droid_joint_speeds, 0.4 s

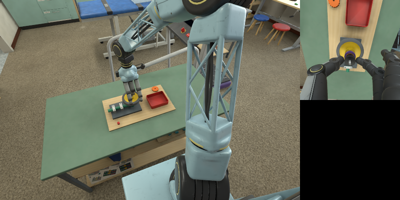R joints 24 28 39 113 -24 47 -156, 643 76 984, 0 0 -100, -100 -7 0, 34, tips 0 -30 176, 30 98 175, 0 27 178, -30 98 174. Torso joints 482. Base. Head -20 50. Camera 13 177 1629, 60 -22 -77, -34 -94 0

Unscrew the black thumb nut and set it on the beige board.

[-0.32, -0.09, -0.41, 0.00, 0.28, -0.07, 1.52, 0.73, 0.000, -0.001, 0.000, 0.000, 0.038, -0.026, 0.000, 0.004, 0.000, 0.000, 0.045, -0.031, 0.000, 0.000, 0.000, 0.000, 0.00, 0.00]
